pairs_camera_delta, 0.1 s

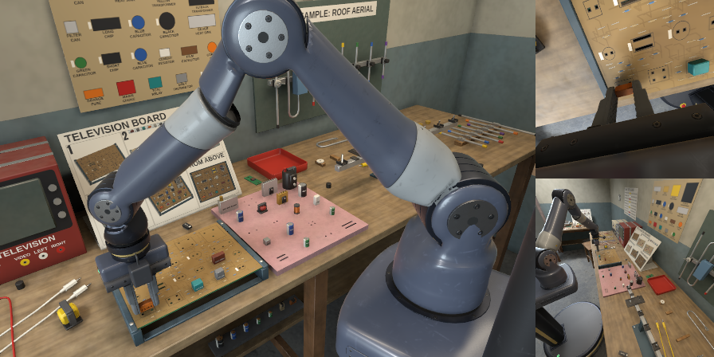R -227 228 687, 4 88 47, 82 -29 49, 25. Base. Camera 564, -4 -88 -47

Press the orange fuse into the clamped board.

position x=+0 y=+2 z=+2 grip=-25 | base forward=+0 left=+0 turn_left=+0.0
